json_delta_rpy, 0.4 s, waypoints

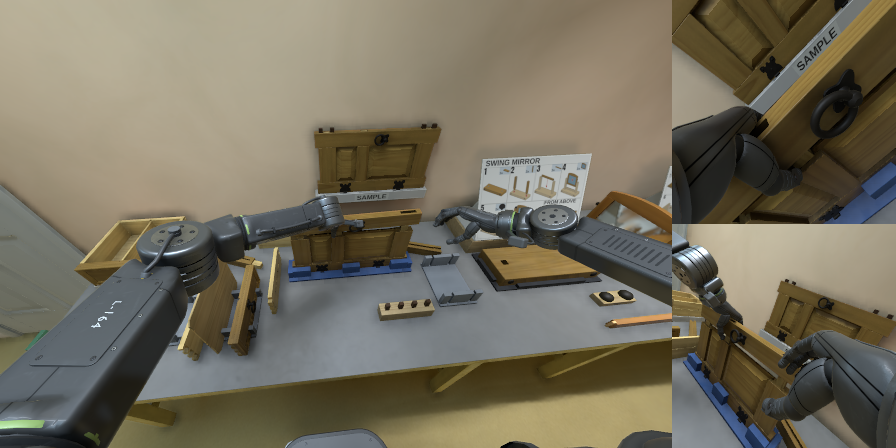R 516 -326 302, 16 52 -84, 85 37 39, 40, tips 13 14 105, 18 67 105, 3 67 105, -11 65 102, -23 67 92. L 646 -48 205, 9 -1 -100, -99 6 -9, 29, tips 13 -20 104, 17 -63 105, 3 -62 105, -10 -63 102, -23 -64 92. Base. Head -5 43. Camera 135 -11 714, 73 -6 -68, -9 -100 0

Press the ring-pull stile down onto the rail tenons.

{"right": {"position": {"x": 93.3, "y": 37.0, "z": 8.7}, "rotation": {"roll": -12.4, "pitch": 6.2, "yaw": -12.1}, "grip": 0.36, "thumb": {"thumb_x": -0.2, "thumb_y": 1.1, "thumb_z": 0.0}, "index": {"index_x": 0.2, "index_y": -3.6, "index_z": 0.0}, "middle": {"middle_x": 0.0, "middle_y": -4.3, "middle_z": 0.0}, "ring": {"ring_x": 0.0, "ring_y": -1.5, "ring_z": 0.0}, "little": {"little_x": 0.2, "little_y": -1.7, "little_z": 0.2}}, "left": {"position": {"x": -0.1, "y": 0.3, "z": 4.9}, "rotation": {"roll": 0.2, "pitch": -0.4, "yaw": 0.3}, "grip": 0.45, "thumb": {"thumb_x": -0.3, "thumb_y": 5.4, "thumb_z": 0.9}, "index": {"index_x": -0.1, "index_y": -0.4, "index_z": 0.0}, "middle": {"middle_x": 0.0, "middle_y": -0.3, "middle_z": 0.0}, "ring": {"ring_x": 0.0, "ring_y": -0.3, "ring_z": 0.0}, "little": {"little_x": 0.1, "little_y": -0.5, "little_z": 0.0}}, "base": {"forward": -0.1, "left": 0.2, "turn_left": 0.0}}
